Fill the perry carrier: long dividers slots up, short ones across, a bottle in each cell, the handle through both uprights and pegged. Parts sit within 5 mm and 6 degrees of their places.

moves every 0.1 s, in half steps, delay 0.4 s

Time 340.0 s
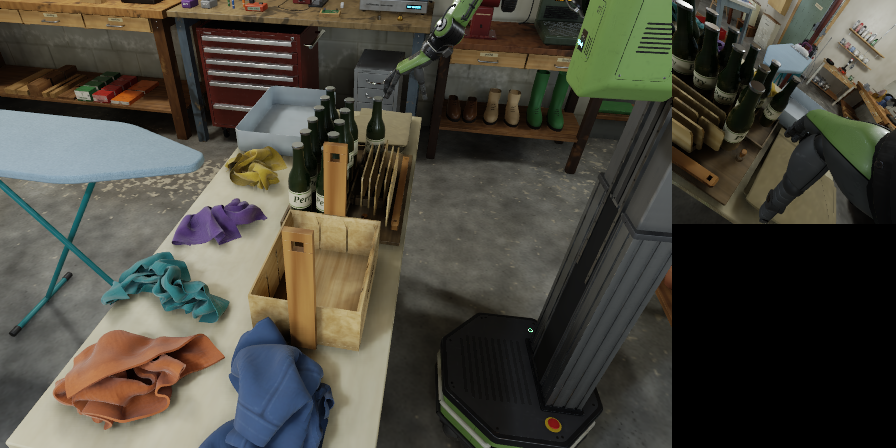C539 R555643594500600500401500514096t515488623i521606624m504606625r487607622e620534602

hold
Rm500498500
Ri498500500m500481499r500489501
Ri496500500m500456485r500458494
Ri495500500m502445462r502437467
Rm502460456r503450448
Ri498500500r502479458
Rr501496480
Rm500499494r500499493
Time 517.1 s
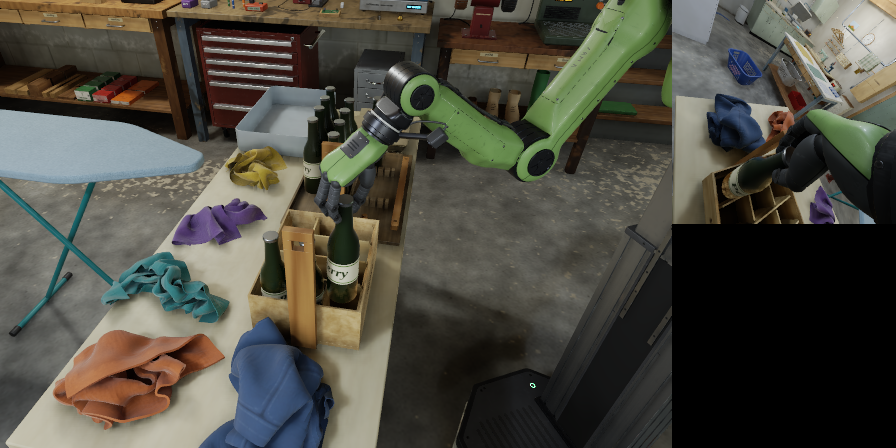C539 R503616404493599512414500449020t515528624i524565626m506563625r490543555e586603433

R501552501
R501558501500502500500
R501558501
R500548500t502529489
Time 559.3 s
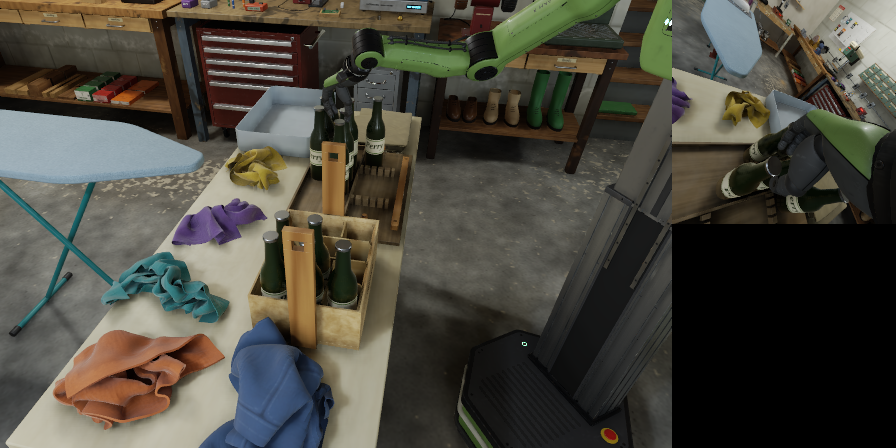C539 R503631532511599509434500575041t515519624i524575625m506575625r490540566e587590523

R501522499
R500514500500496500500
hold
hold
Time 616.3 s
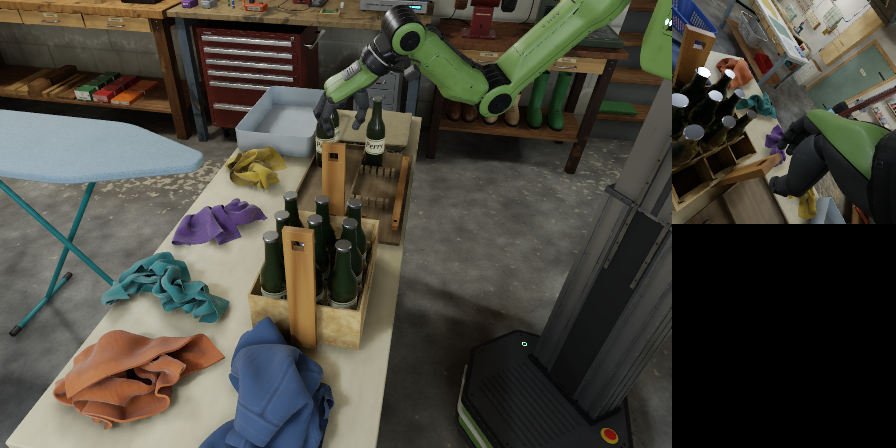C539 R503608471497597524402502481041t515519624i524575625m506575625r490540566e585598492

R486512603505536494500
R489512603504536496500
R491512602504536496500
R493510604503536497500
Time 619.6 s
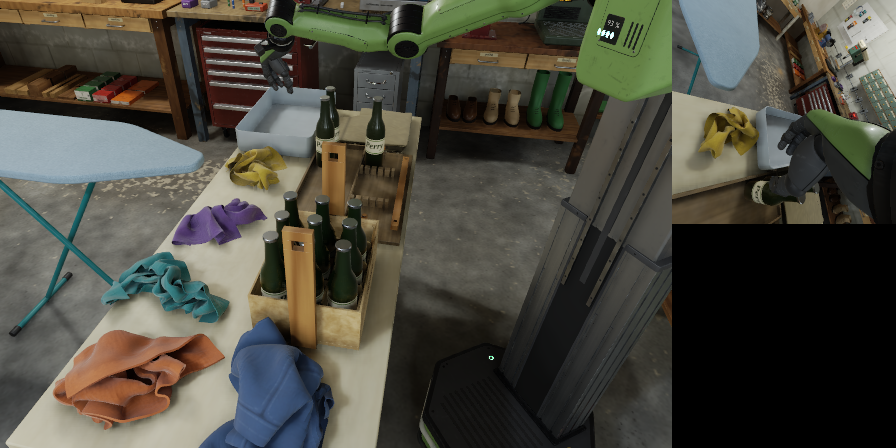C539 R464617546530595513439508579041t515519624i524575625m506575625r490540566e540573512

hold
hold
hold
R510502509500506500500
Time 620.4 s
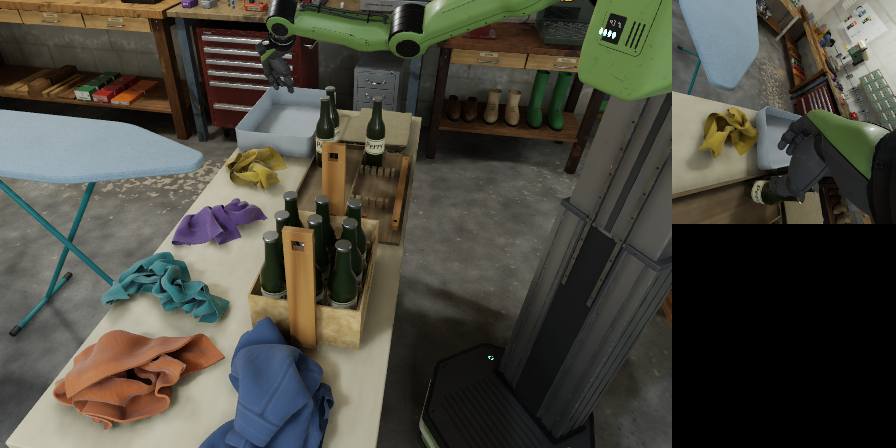C539 R465617546529595513439508579041t515519624i524575625m506575625r490540566e540573512

R544518547503530500500
R546520547506532500500
R549520547506532500500
R549520547506532500500
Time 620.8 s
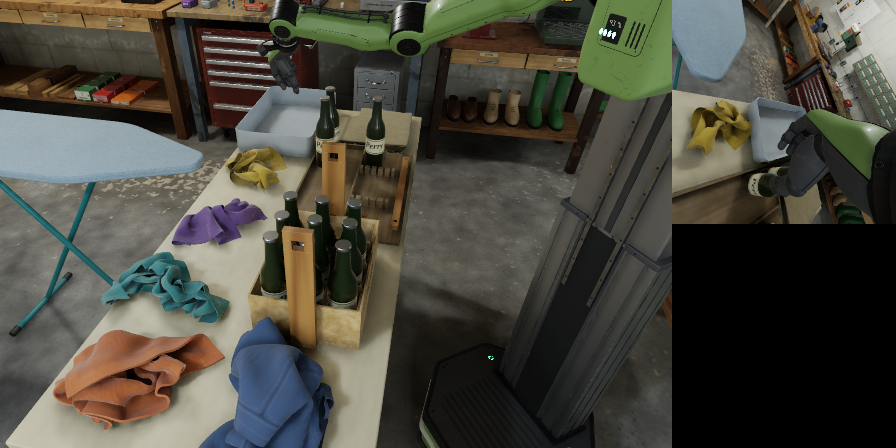C539 R470619551531594510449508586041t515519624i524575625m506575625r490540566e541572514

R548520546506530500500
R546518539506528500500
R539516532506524500500
R531516522506518500500
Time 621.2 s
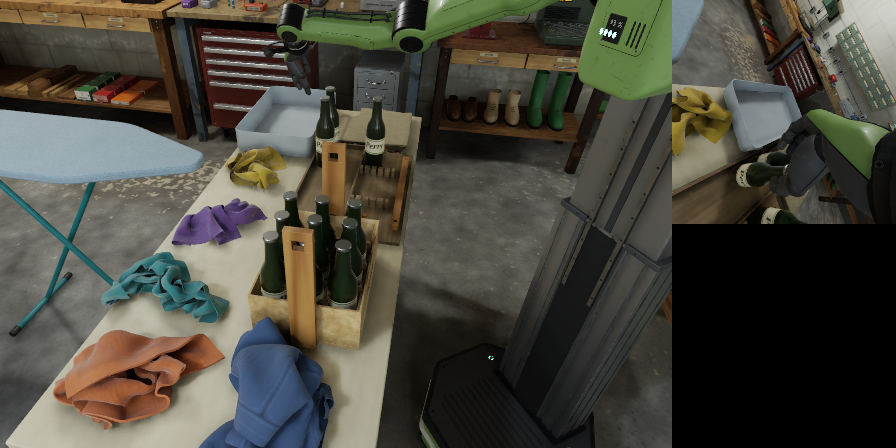C539 R479623561533594505470505595041t515519624i524575625m506575625r490540566e543571518

R522512514503512500500
R515508508501508499500
R509506505
R506504503500502500500
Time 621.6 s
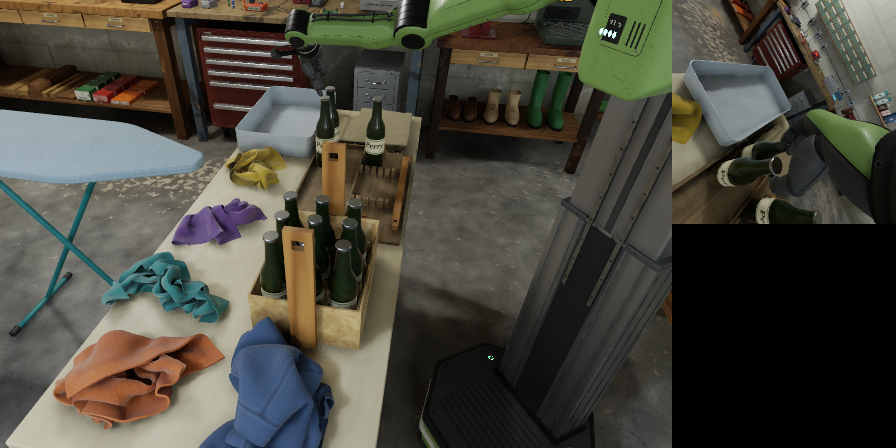C539 R488627570534594502490502600041t515519624i524575625m506575625r490540566e545571520

hold
hold
R500508497503496500500
R498520496503492500500
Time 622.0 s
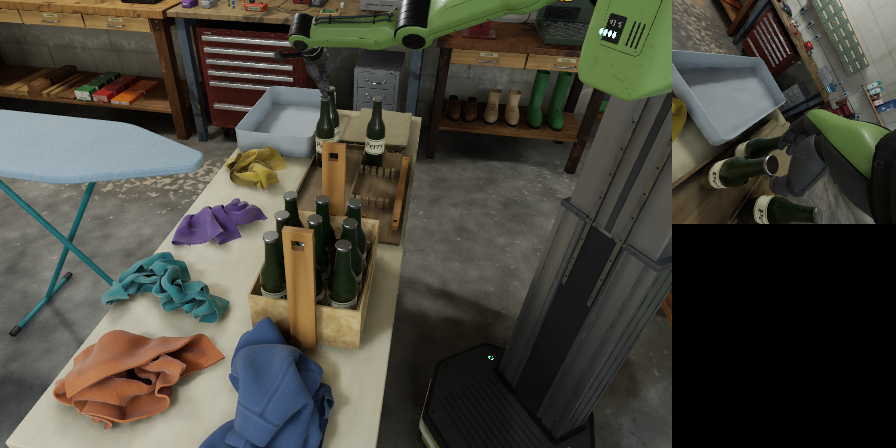C539 R492630572534594501497500600041t515519624i524575625m506575625r490540566e545571521

R498534496500488500500
R499540499500484500500
R499538499500486500500
R499530499500488500500
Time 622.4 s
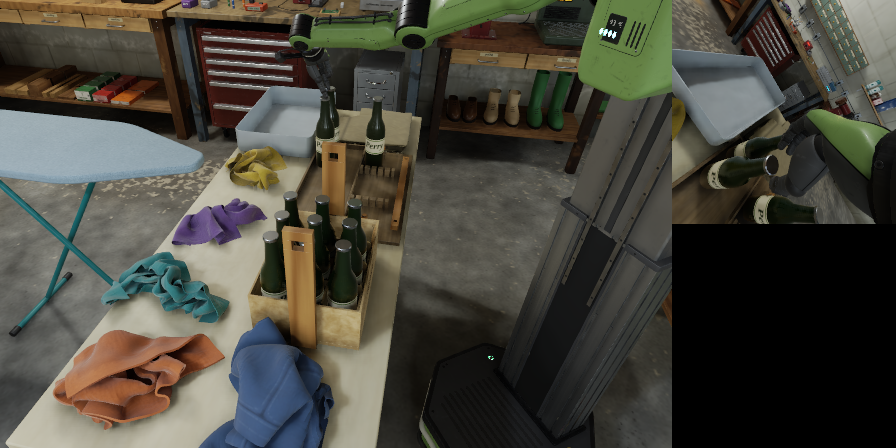C539 R492630573534594501496500600041t515519624i524575625m506575625r490540566e545571521

R500522500500492500500
R500516500500494500500
hold
hold
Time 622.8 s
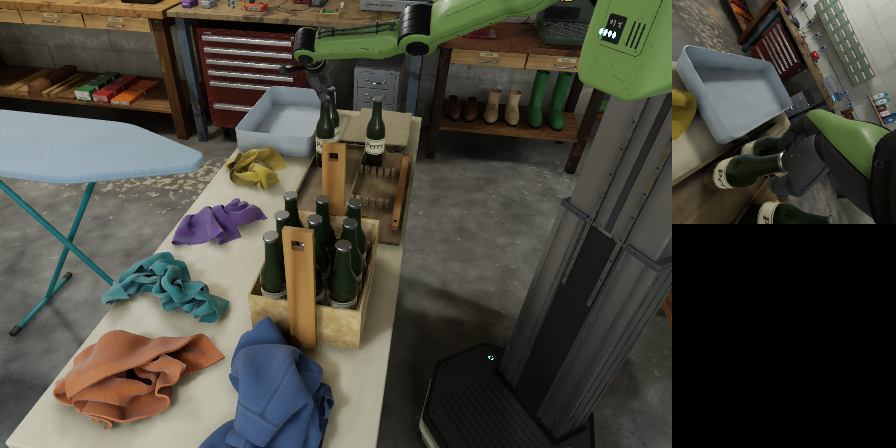C539 R492638572534594505487500599041t515519624i524575625m506575625r490540566e547574520

hold
Rt500505500i499495500m500496500
hold
Ri500495500m500496500
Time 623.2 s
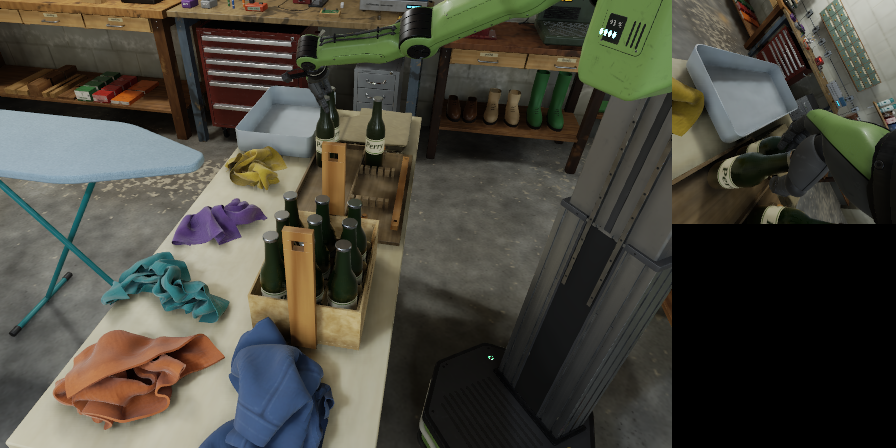C539 R492641572534594506482500598041t515519624i524575625m506575625r490540566e547576519

Rt500504500i500495500m500496500
Ri500495500m500496500
Rt500504500i500495500m500496500
Rt500504500i500495500m500496500
Rt500499500i500499500m500496500
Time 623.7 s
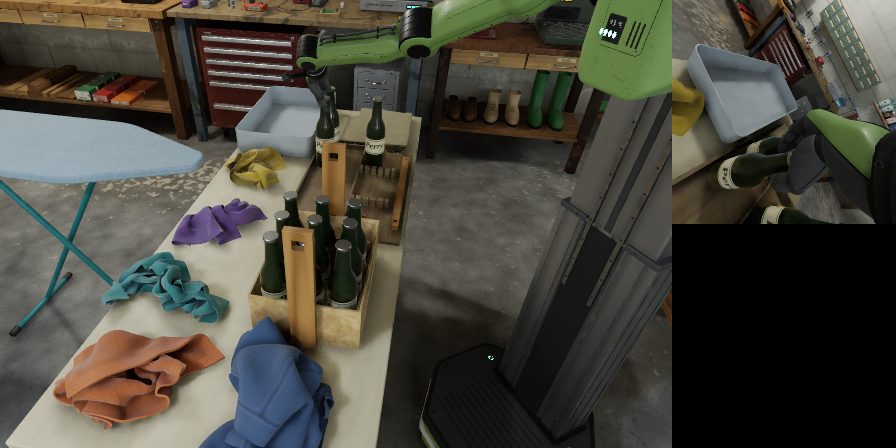C539 R492641572534594506482500598033t515523624i524570625m506571625r490540566e547576519

Rm500496500
Rt500506499i499495499m500498500
Rt501519495i499490497m500495497r500501498
Rt502525492i498487496m499492496r500500497
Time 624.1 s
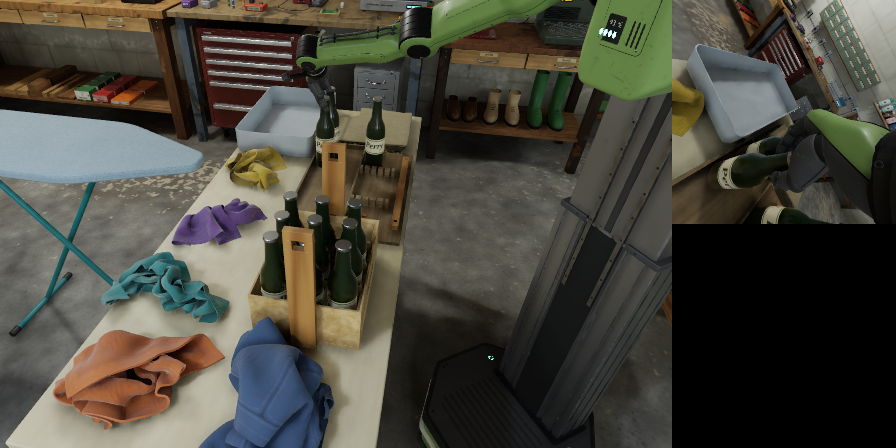C539 R491641572534594506482500598025t515526624i524566626m506566625r490540566e547576519

Rt502523493m499491496r500500497
Rr500500497
Ri498487496m500490496r500500497
Rt503523493r500500497
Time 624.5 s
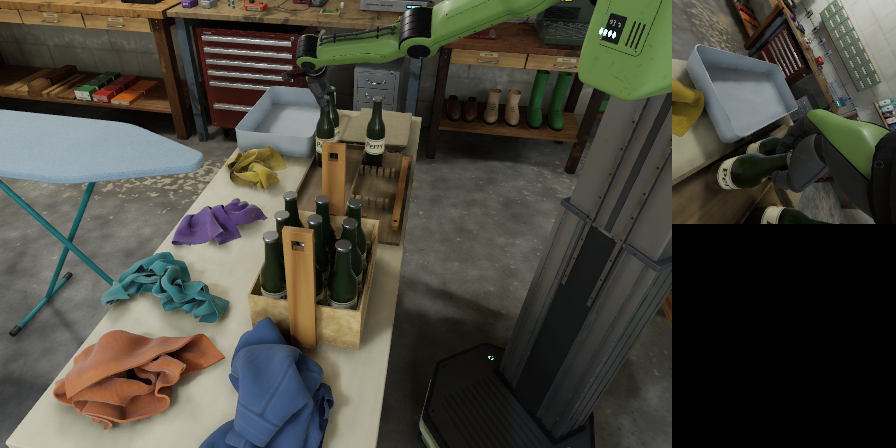C539 R491641572534594506482500598022t515527624i524564626m506564625r490540565e547575519

Rt503524492i498486496r500501497
R501494499500502500500t503525492r500501497
R500484500500506500500t503525491i498486495
R499470499500510500500t503527490i498485494m500488495r500501498
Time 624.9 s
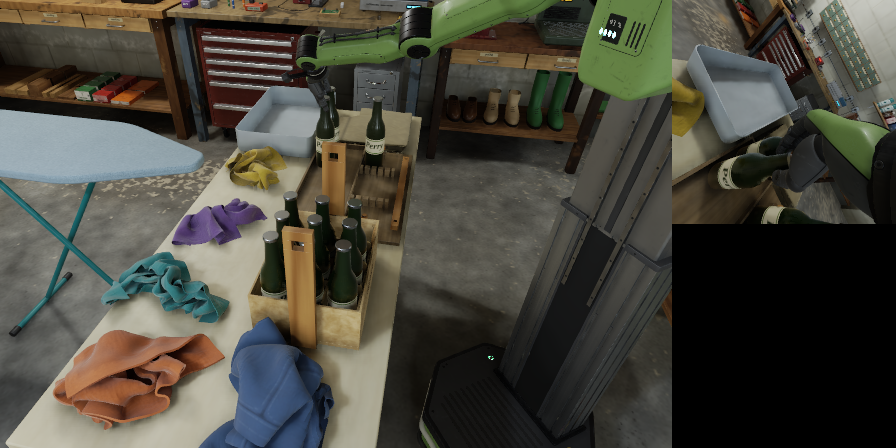C539 R491641572534594506482500598022t515528624i524564626m506564625r490540561e547576519

R497454495500512500500t503529489i497483494m500487494
R492450479500506497500t503530489m499486494r500501499
R482458460497494495500r500501499
R474470442495480493500
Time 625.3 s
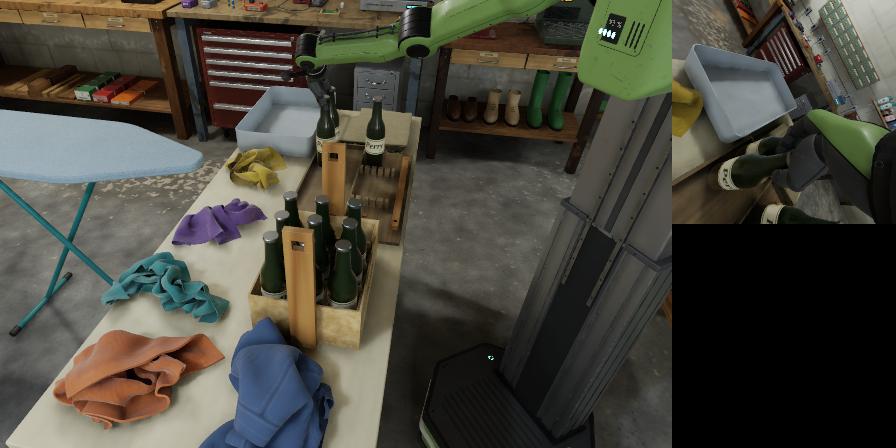C539 R491640572534594505485500599021t515528624i524564626m506564625r490541557e547575519

R469478427494472492500
R470480417494466492500
R471480415495464493500
R474478412494464495500
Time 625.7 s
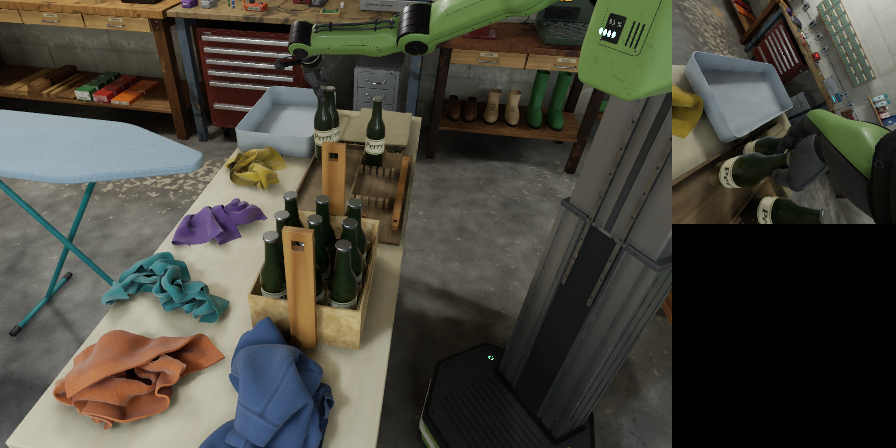C539 R489632567536593504485501599021t515528624i523565626m505564625r490543556e546574520

R475478414494464495500
R478478413494462497500
R480478415496462499500
R483478415496462499500
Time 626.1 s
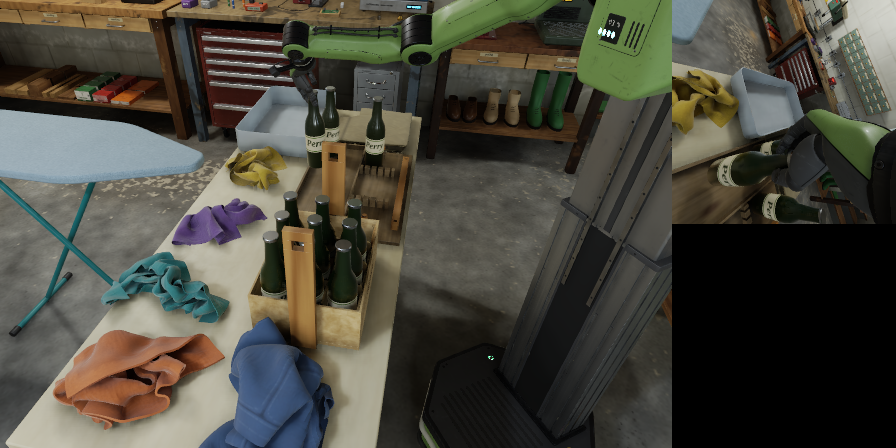C539 R483628550539591511461506592021t516528624i523565626m505564625r490543556e548579517

R486476417496464499500
R487476416494464500500t501529488i498482493m500487494
R490476416496464502500
R493476415496462502500
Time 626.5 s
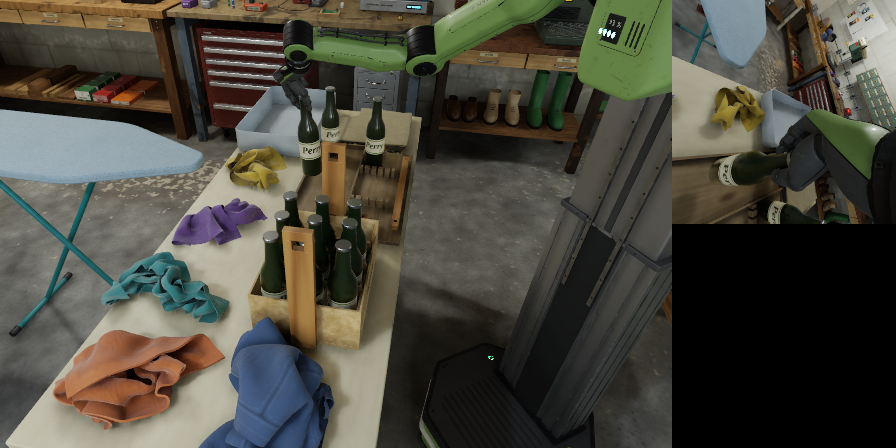C539 R479624533537591518438509578021t516528624i523565626m505564625r490543556e550584514

R494476417496462502500
R496476418497464503500
R497476419496464504500
R500478419497462506500
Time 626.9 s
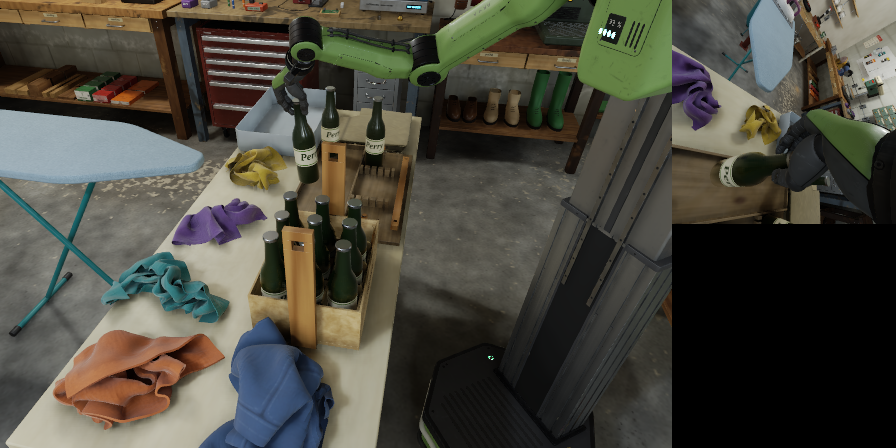C539 R476620516530592525419511558021t515528624i524564625m506564625r490543556e551588509

R501480418497462506500
R503480419497464506500
R505480419497464506500
R507484420497464506500
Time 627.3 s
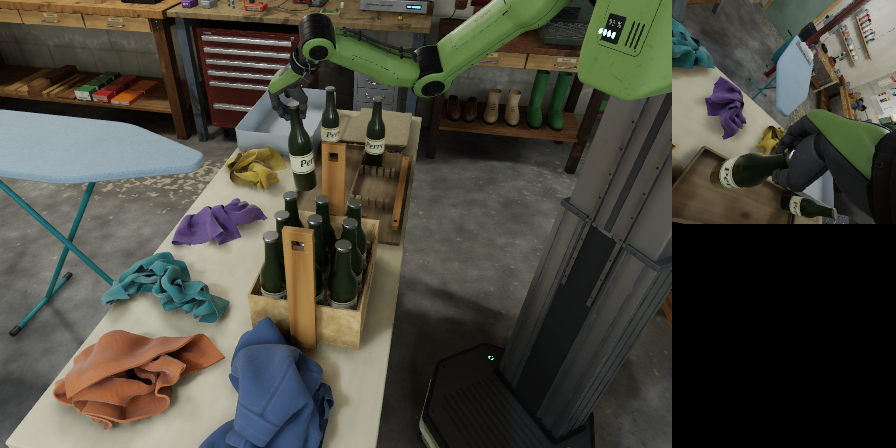C539 R475616500520593530406510534021t515528624i524564625m506564625r490543556e553592505

R508488422500462506500
R510490426500464506500
R513494434500470506500
R513500444499474504500
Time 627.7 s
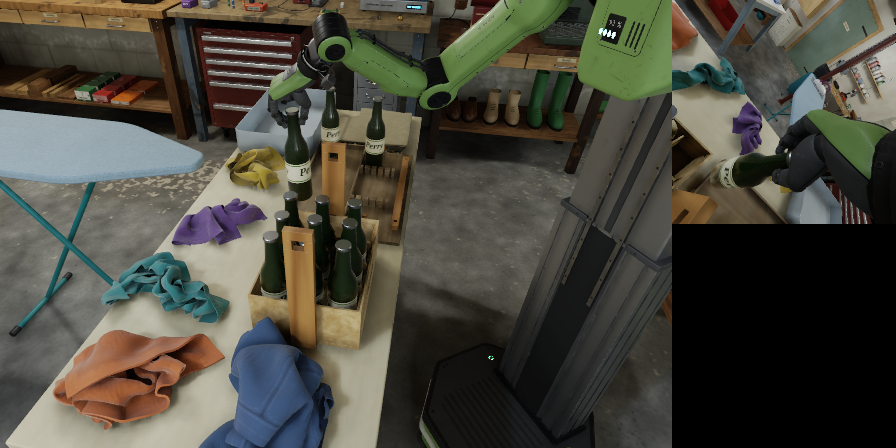C539 R476613483508594532400505507021t515528624i524564625m506564625r490543556e555597498

R510502456500478503500
R508502464500482503500
R507502471500486503500
R506502478500490500500
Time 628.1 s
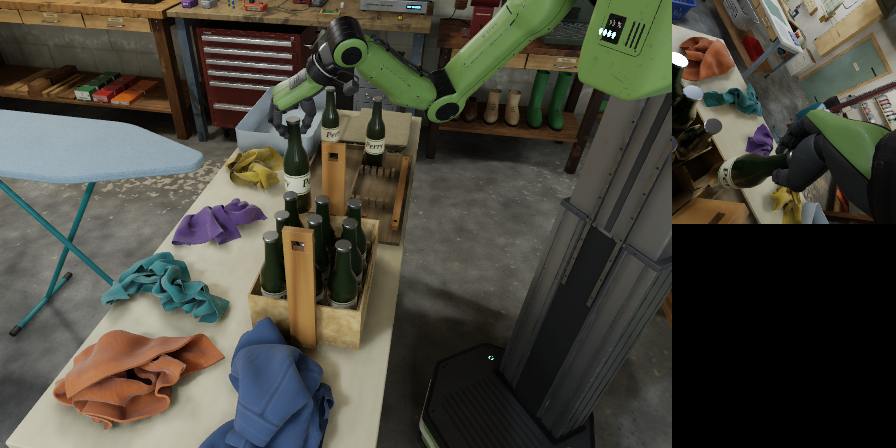C539 R478612469496594533401501483021t515528624i524564625m506564625r490543556e558601491

R505500486500494500500
R504498493
hold
hold
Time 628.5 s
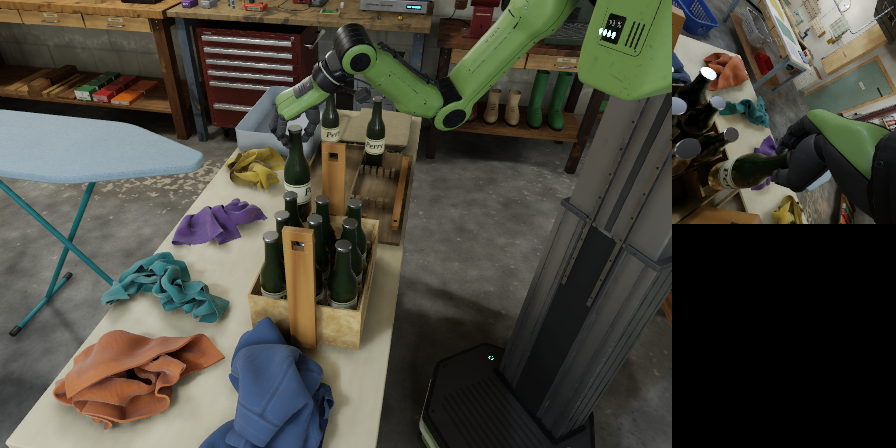C539 R479613463490594532404500471021t515528624i524564625m506564625r490543556e561604487

R503502500500498500500
R504506498
R504508498
R501508499500498500500
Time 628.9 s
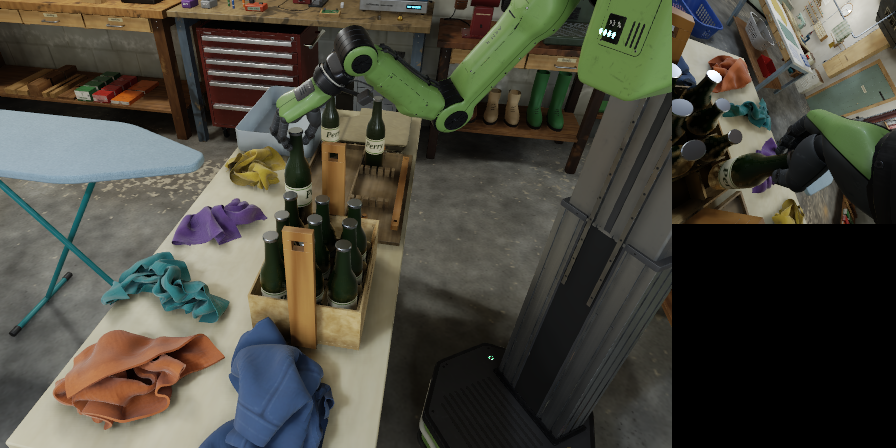C539 R479613461489594532405500469021t515528624i524564625m506564625r490543556e561604486

R501512499
R501518499500498500500
R501524499500498500500
R503530500500496500500
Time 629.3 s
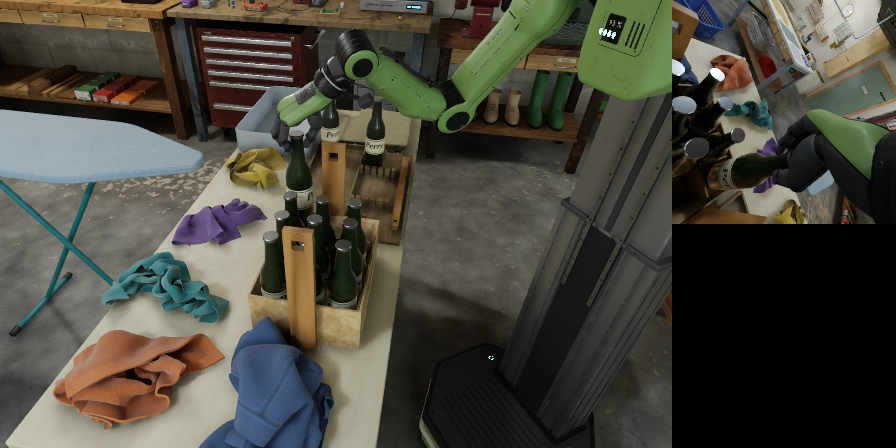C539 R480615461489594532405500468021t515528624i524564625m506564625r490543556e562605486

R504542498500496500500
R504552498500494500500
R503558497500494500500
R501556499499494501500
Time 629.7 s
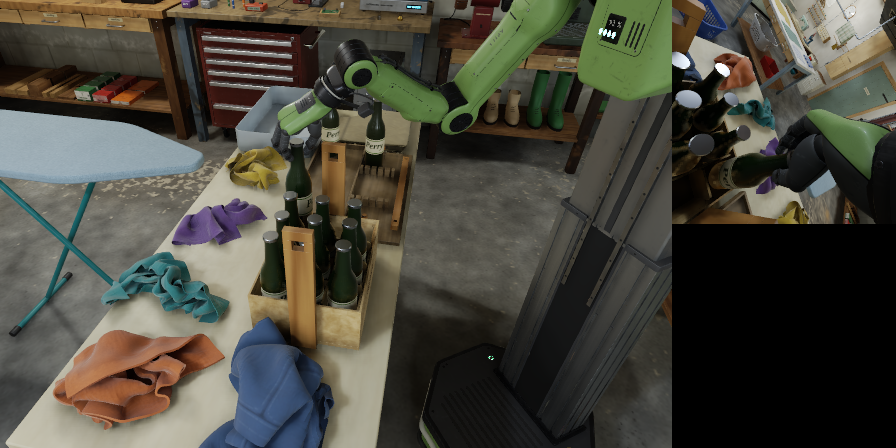C539 R479620461489594532406500467021t515528624i524564625m506564625r490543556e564606487

R501548499499494501500
R503538500
R504526498500496500500
R503518497
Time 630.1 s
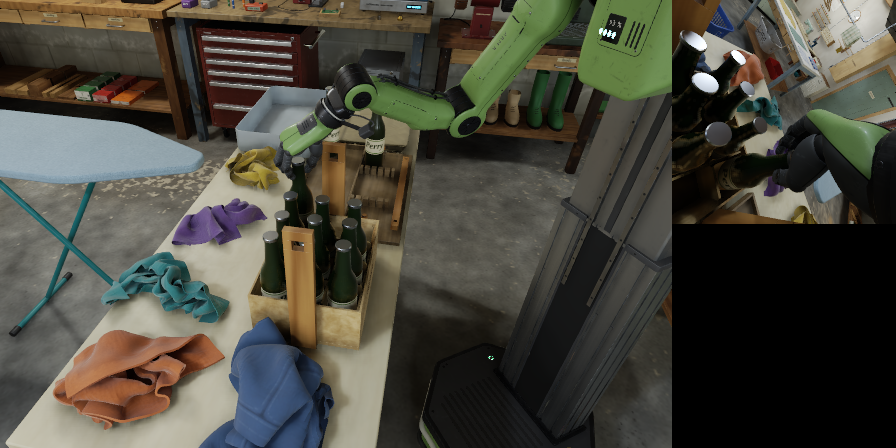C539 R480632461488594532407501463021t514528624i524564625m506564625r490543556e569608487

R501510499
R501504499
hold
hold
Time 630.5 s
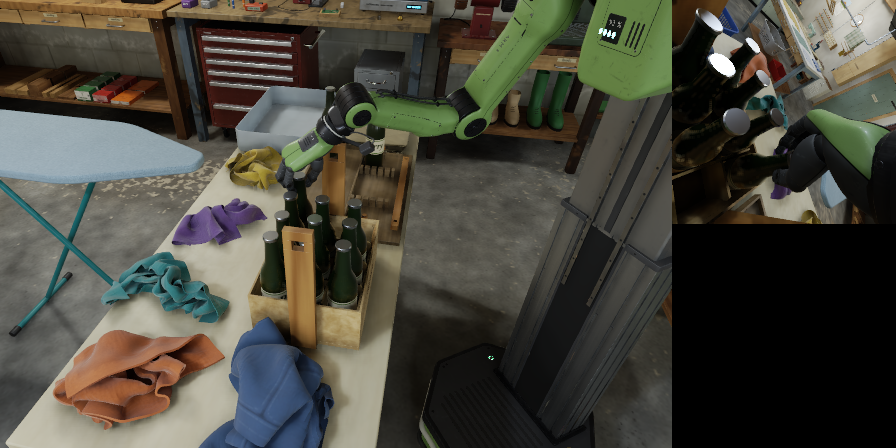C539 R480640461487594531408500460021t514528624i524564625m506564625r490543556e572610488

R500502500t502516495i498491497m500493497
Rt501500500i500500501m500499500
Rt500499500i500502500m500502500
Rt500498500i500503500m500503500
Rt500498500i500504500m500504500
Rt500495500i500506500m500506500r500499502
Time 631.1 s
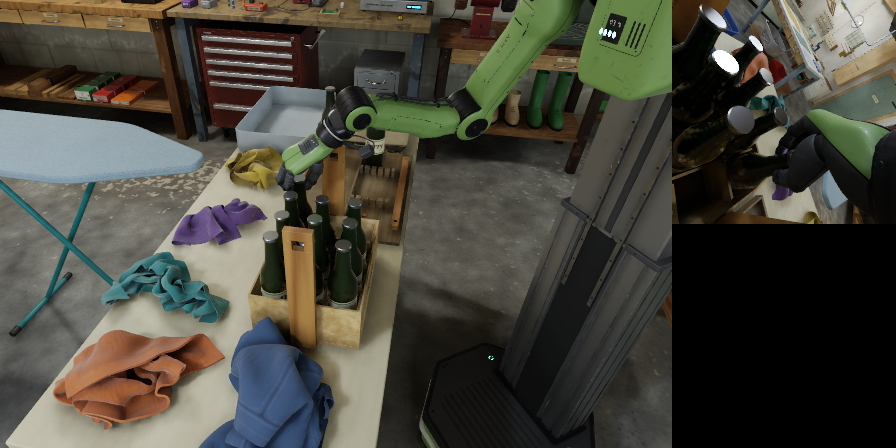C539 R480642461486594531408500460021t514528624i524563625m506564625r490543556e573610487

Rt501496500r500498506
Rt501498500r500498508
Rr500498506
Rr500499504
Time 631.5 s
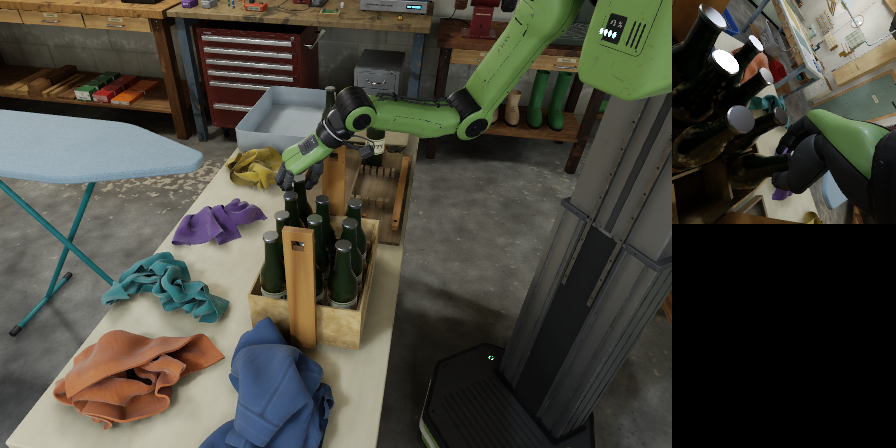C539 R480642461486594531408500460027t514525624i524567626m506567625r490543556e573610487

R500494500t500497500i499504500m501503500r500500503
R500482500
R500468500500502500500
R499460501500504500500m500501500
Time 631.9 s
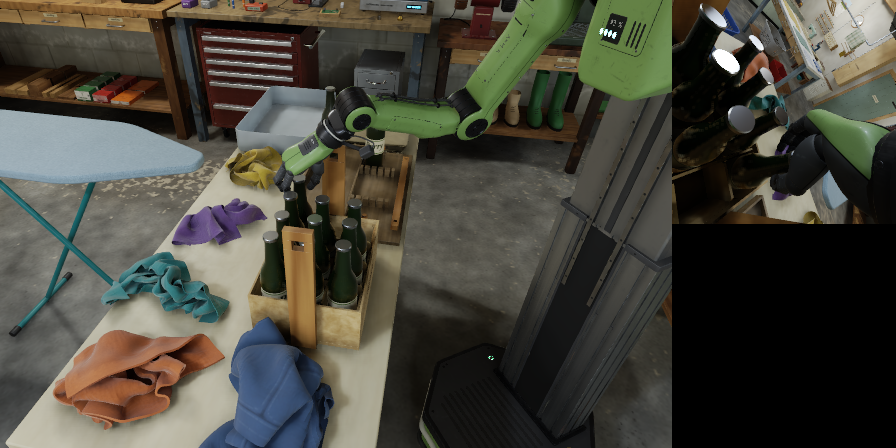C539 R480642461486594531408500460036t515521624i524571625m506572625r490540563e573610487

R492456509500508500500
R483456519500514497500
R471464538501520496500
R462474557501528496500
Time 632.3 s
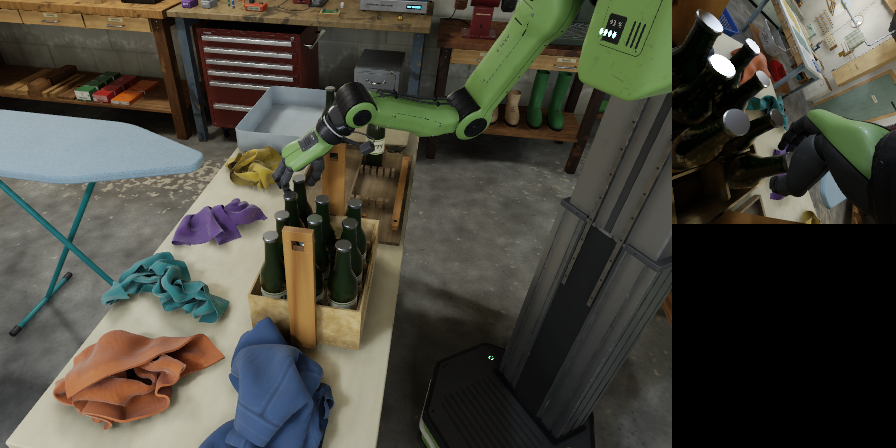C539 R480639461487594532408500461041t515519624i523575626m507575625r490540566e572610488

R459486576501534493500
R461494589503536494500
R466498598504536496500
R474500603503538497500
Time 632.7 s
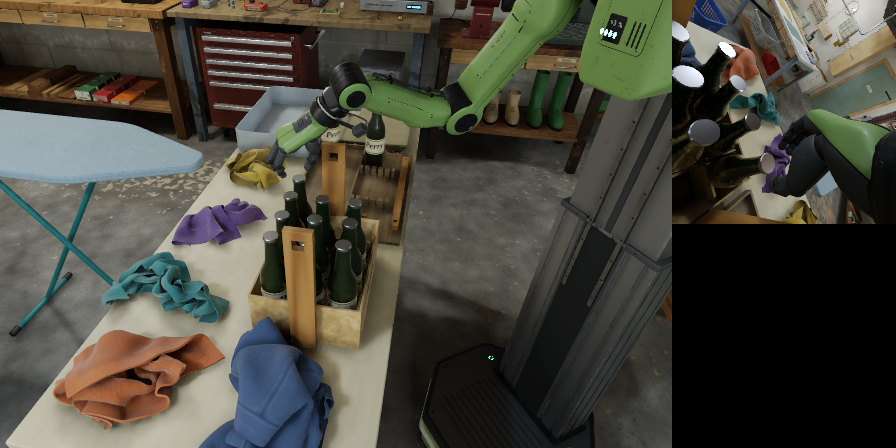C539 R477630465491594533405501470042t515518624i523575626m506575625r490540566e566606489

R479502607504538498500
R482504610503536500500
R485502610503536500500
R489502611503536500500
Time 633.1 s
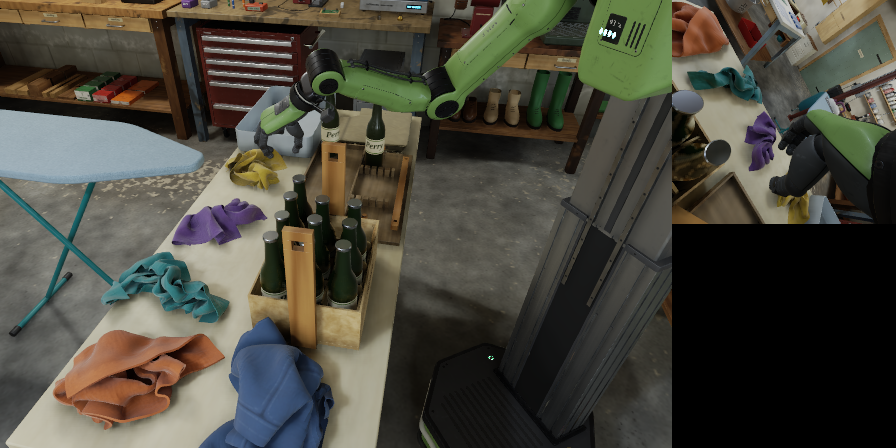C539 R469629482504594535400506494042t515518624i523575626m506575625r490540566e557600494

R492502611503536503500
R498502611502536504500
R500500610502536507500
R503498610502534507500
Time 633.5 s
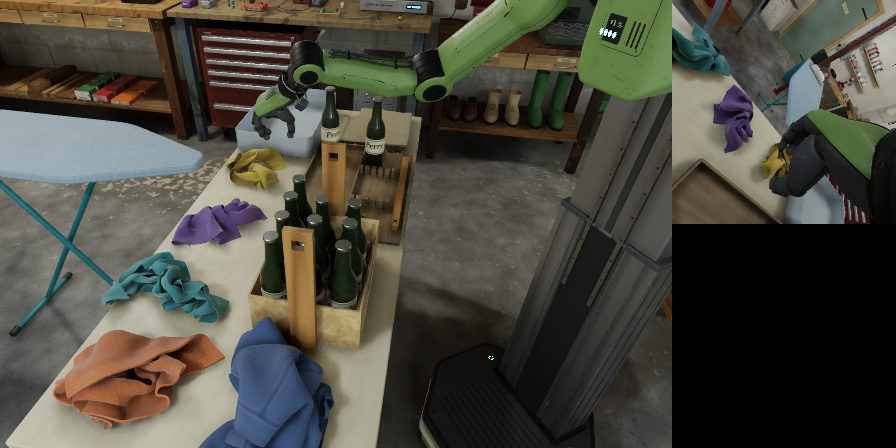C539 R464629505514593534403507522042t515518624i523575626m506575625r490540566e552593502

R504498603502532507500
R506496589500528508500
R508496569502522507500
R507496549500516506500
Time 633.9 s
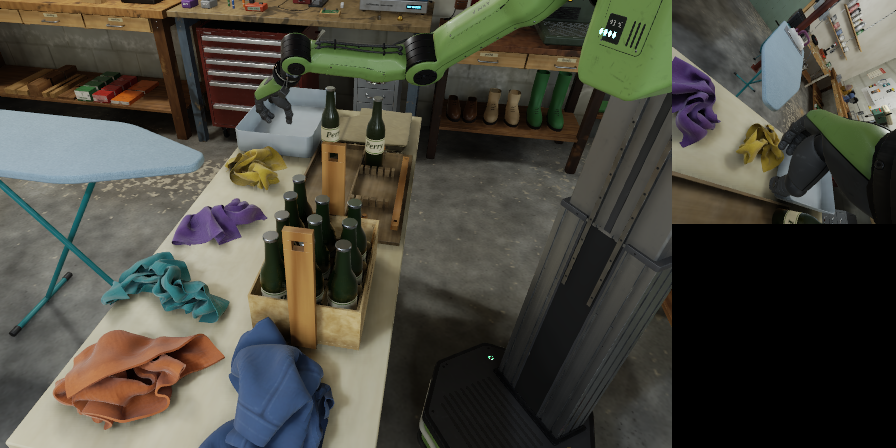C539 R463630528521593530412504547042t515518624i523575626m506575625r490540566e549586509

R506498529500510503500
hold
hold
hold
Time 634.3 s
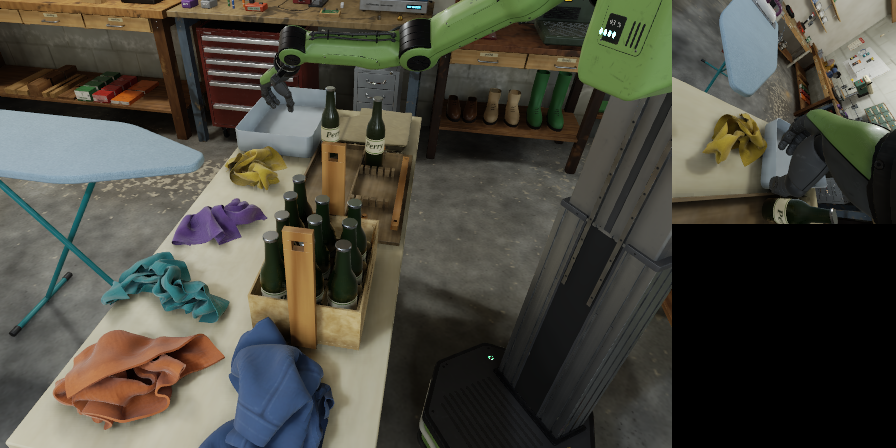C539 R463630547522594526423500564042t515518624i523575626m506575625r490540566e546580513

B500500495
B500500481
R500500503 B500500462
R503500505 B500500449
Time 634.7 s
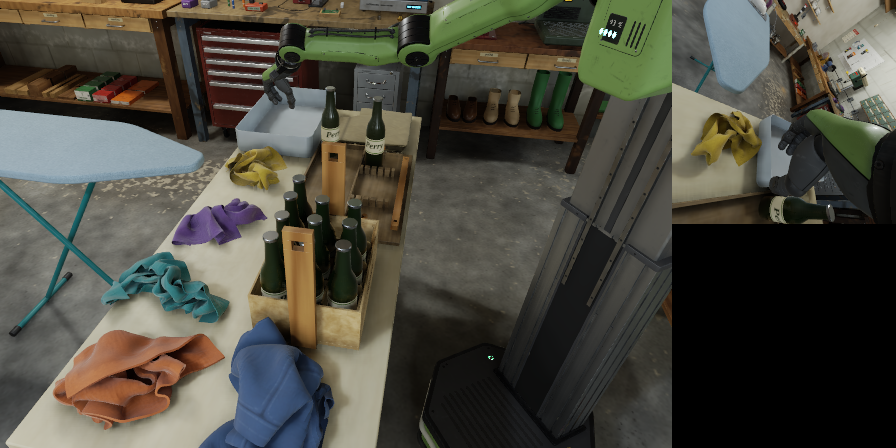C539 R464630550522594525426499567042t515518624i523575626m506575625r490540566e546578514

B500500447
B500500456
B500500473
R497498495
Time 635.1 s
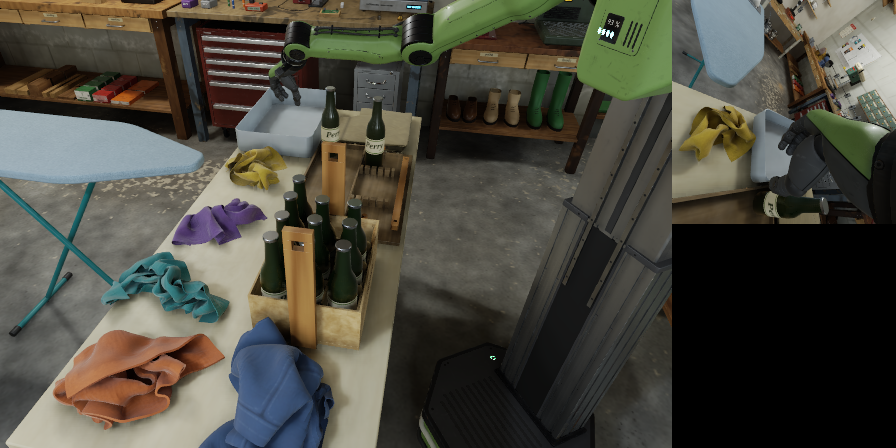C539 R470630559523594524430499571042t515518624i523575626m506575625r490540566e550578519

R495498493
hold
hold
hold
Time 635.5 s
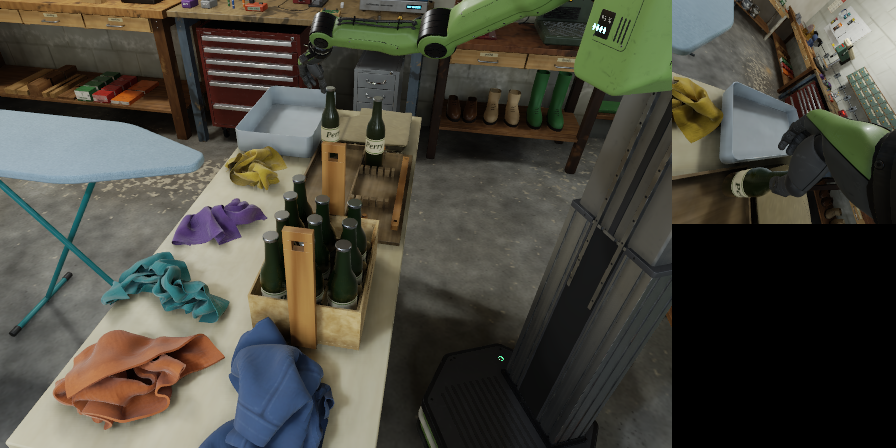C539 R487630580526594520439499580042t515518624i523575626m506575625r490540566e560578529

hold
hold
hold
R509498511500506500500
